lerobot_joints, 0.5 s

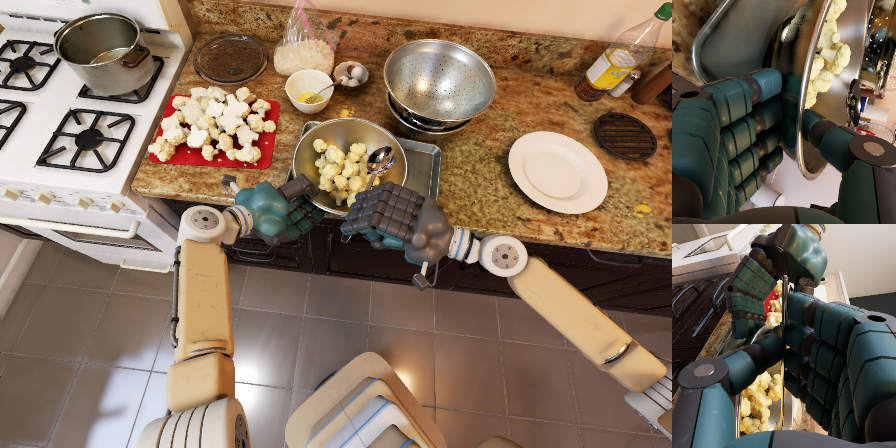R joints -19 30 116 88 -28 -49, 487 -258 161, 84 51 -18, 26 -9 96, 0, tips 0 -12 178, 43 10 182, 14 10 182, -14 10 182, -43 10 182. L joints 58 -10 22 63 -61 90, 622 -221 85, 4 -85 -53, 2 -53 85, 10, tips 0 23 180, 43 -13 183, 14 -13 183, -14 -13 183, -43 -13 183. Torso joints 684. Camera 320 -35 731, 30 -28 -91, -62 -78 4
{"right_j1.pos": -18.9, "right_j2.pos": 29.6, "right_j3.pos": 115.5, "right_j4.pos": 88.5, "right_j5.pos": -28.0, "right_j6.pos": -49.1, "right_grip.pos": 0, "right_thumb_x.pos": 0.0, "right_thumb_y.pos": -12.3, "right_thumb_z.pos": 177.7, "right_index_x.pos": 42.7, "right_index_y.pos": 10.0, "right_index_z.pos": 182.3, "right_middle_x.pos": 14.2, "right_middle_y.pos": 10.0, "right_middle_z.pos": 182.3, "right_ring_x.pos": -14.2, "right_ring_y.pos": 10.0, "right_ring_z.pos": 182.3, "right_little_x.pos": -42.7, "right_little_y.pos": 10.0, "right_little_z.pos": 182.3, "left_j1.pos": 57.7, "left_j2.pos": -10.3, "left_j3.pos": 22.2, "left_j4.pos": 62.7, "left_j5.pos": -61.2, "left_j6.pos": 90.2, "left_grip.pos": 6, "left_thumb_x.pos": 0.0, "left_thumb_y.pos": 23.2, "left_thumb_z.pos": 179.9, "left_index_x.pos": 42.7, "left_index_y.pos": -12.6, "left_index_z.pos": 183.4, "left_middle_x.pos": 14.2, "left_middle_y.pos": -12.6, "left_middle_z.pos": 183.4, "left_ring_x.pos": -14.2, "left_ring_y.pos": -12.6, "left_ring_z.pos": 183.4, "left_little_x.pos": -42.7, "left_little_y.pos": -12.5, "left_little_z.pos": 183.4, "t1.pos": 683.7}

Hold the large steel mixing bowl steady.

{"right_j1.pos": -18.6, "right_j2.pos": 28.3, "right_j3.pos": 113.2, "right_j4.pos": 92.4, "right_j5.pos": -29.0, "right_j6.pos": -53.9, "right_grip.pos": 0, "right_thumb_x.pos": 0.0, "right_thumb_y.pos": 4.8, "right_thumb_z.pos": 169.7, "right_index_x.pos": 42.7, "right_index_y.pos": -0.8, "right_index_z.pos": 177.3, "right_middle_x.pos": 14.2, "right_middle_y.pos": -0.8, "right_middle_z.pos": 177.4, "right_ring_x.pos": -14.2, "right_ring_y.pos": 0.6, "right_ring_z.pos": 178.4, "right_little_x.pos": -42.7, "right_little_y.pos": 0.5, "right_little_z.pos": 178.4, "left_j1.pos": 57.4, "left_j2.pos": -10.2, "left_j3.pos": 22.3, "left_j4.pos": 63.5, "left_j5.pos": -61.3, "left_j6.pos": 89.8, "left_grip.pos": 0, "left_thumb_x.pos": 0.0, "left_thumb_y.pos": 13.6, "left_thumb_z.pos": 175.8, "left_index_x.pos": 42.7, "left_index_y.pos": -7.4, "left_index_z.pos": 181.3, "left_middle_x.pos": 14.2, "left_middle_y.pos": -7.4, "left_middle_z.pos": 181.3, "left_ring_x.pos": -14.2, "left_ring_y.pos": -7.4, "left_ring_z.pos": 181.3, "left_little_x.pos": -42.7, "left_little_y.pos": -7.4, "left_little_z.pos": 181.3, "t1.pos": 683.8}
